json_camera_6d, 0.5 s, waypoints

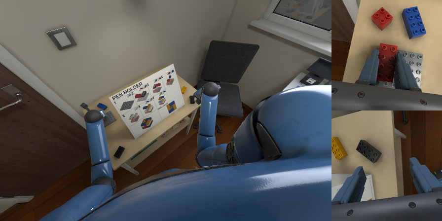R 219 -58 816, 3 18 98, 67 73 -15, 80. L -434 44 814, -37 5 93, 78 -53 34, 30. Base. Camera 748, 0 -54 -84
{"right": {"position": [0.219, -0.058, 0.816], "rotation": [0.746, -0.659, 0.096, 0.665, 0.731, -0.151], "gripper": 0.080}, "left": {"position": [-0.434, 0.044, 0.814], "rotation": [-0.506, -0.847, -0.162, 0.777, -0.530, 0.341], "gripper": 0.030}, "base": [0.000, 0.000, 0.000]}

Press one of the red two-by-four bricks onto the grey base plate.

{"right": {"position": [0.219, -0.058, 0.816], "rotation": [0.746, -0.659, 0.096, 0.665, 0.731, -0.151], "gripper": 0.080}, "left": {"position": [-0.434, 0.055, 0.831], "rotation": [-0.510, -0.846, -0.156, 0.777, -0.530, 0.340], "gripper": 0.000}, "base": [0.000, 0.000, 0.000]}
